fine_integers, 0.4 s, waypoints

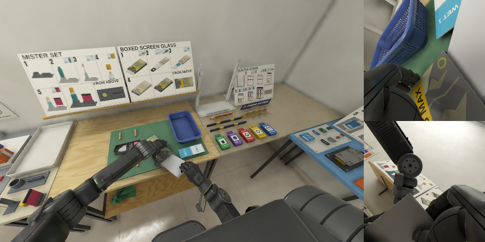R 369 -103 89, 81 34 -48, 38 33 87, 1, tips 13 32 104, 16 46 104, 3 44 105, -10 42 102, -23 43 92. L 533 -18 24, 23 16 -96, -54 84 1, 81, tips 12 14 102, 17 -93 102, 3 -92 104, -11 -93 101, -23 -85 87. Base. Camera 129 -25 662, 67 -22 -71, -31 -95 0
36866,-10266,8912,11007,19820,10534,72,1272,3158,10397,1634,4553,10381,299,4427,10536,-1047,4249,10220,-2335,4280,9220,53302,-1766,2413,-8107,27584,1252,8060,1214,1414,10183,1735,-9328,10245,275,-9222,10398,-1079,-9331,10057,-2327,-8514,8728,0,0,0

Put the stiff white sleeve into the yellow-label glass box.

38260,-9590,5568,10511,18896,11353,0,1254,4370,9984,1650,3626,9954,355,4096,10324,-971,4064,10106,-2328,4277,9220,53231,-1829,2232,-8202,27560,1221,7936,1723,311,10566,1732,-9025,10369,219,-8818,10477,-1063,-8938,10174,-2338,-8562,8720,-22,-3,-4
